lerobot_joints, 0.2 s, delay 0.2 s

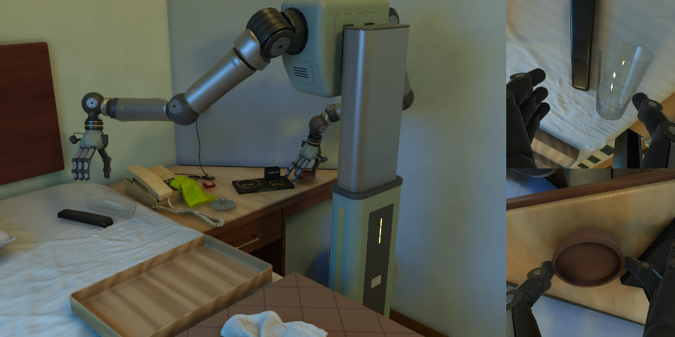R joints 2 39 -28 93 -43 -50 -13, 443 -283 35, 26 2 -97, -1 100 2, 79, tips 0 -51 145, 23 93 137, 0 45 146, -23 88 140. L joints 36 28 0 50 39 -102 58, 532 606 214, -23 19 -95, 42 -86 -28, 102, tips 0 61 145, 23 -60 146, 0 -59 147, -23 -59 147. Torso joints 865. Base. Camera -1055 1197 809, 74 -59 -34, -62 -78 -1
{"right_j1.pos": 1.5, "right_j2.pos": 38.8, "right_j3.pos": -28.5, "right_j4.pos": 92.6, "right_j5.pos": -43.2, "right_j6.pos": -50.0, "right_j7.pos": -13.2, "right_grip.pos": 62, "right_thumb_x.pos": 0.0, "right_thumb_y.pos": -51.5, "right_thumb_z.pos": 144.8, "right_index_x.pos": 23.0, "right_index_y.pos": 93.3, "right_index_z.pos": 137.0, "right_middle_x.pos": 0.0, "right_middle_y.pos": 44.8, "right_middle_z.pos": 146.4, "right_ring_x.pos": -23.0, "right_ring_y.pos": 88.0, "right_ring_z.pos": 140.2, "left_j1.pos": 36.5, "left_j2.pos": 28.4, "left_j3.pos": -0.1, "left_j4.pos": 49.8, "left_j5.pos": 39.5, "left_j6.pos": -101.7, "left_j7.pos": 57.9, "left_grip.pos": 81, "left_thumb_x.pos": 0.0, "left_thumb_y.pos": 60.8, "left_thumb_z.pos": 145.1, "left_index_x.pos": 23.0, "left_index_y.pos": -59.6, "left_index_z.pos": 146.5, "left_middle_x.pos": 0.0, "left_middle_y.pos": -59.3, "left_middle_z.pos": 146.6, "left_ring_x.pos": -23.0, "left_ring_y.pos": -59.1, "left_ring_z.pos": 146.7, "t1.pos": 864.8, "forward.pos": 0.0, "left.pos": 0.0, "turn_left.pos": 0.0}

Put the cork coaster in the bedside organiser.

{"right_j1.pos": 4.4, "right_j2.pos": 33.9, "right_j3.pos": -23.3, "right_j4.pos": 99.0, "right_j5.pos": -59.8, "right_j6.pos": -58.8, "right_j7.pos": -1.8, "right_grip.pos": 51, "right_thumb_x.pos": 0.0, "right_thumb_y.pos": -40.0, "right_thumb_z.pos": 144.8, "right_index_x.pos": 23.0, "right_index_y.pos": 83.7, "right_index_z.pos": 142.9, "right_middle_x.pos": 0.0, "right_middle_y.pos": 30.0, "right_middle_z.pos": 145.4, "right_ring_x.pos": -23.0, "right_ring_y.pos": 78.7, "right_ring_z.pos": 144.8, "left_j1.pos": 36.5, "left_j2.pos": 28.4, "left_j3.pos": -0.1, "left_j4.pos": 49.6, "left_j5.pos": 39.4, "left_j6.pos": -101.6, "left_j7.pos": 57.9, "left_grip.pos": 81, "left_thumb_x.pos": 0.0, "left_thumb_y.pos": 60.9, "left_thumb_z.pos": 145.1, "left_index_x.pos": 23.0, "left_index_y.pos": -59.5, "left_index_z.pos": 147.3, "left_middle_x.pos": 0.0, "left_middle_y.pos": -58.8, "left_middle_z.pos": 146.3, "left_ring_x.pos": -23.0, "left_ring_y.pos": -58.8, "left_ring_z.pos": 146.4, "t1.pos": 864.7, "forward.pos": 0.1, "left.pos": -0.1, "turn_left.pos": 0.0}
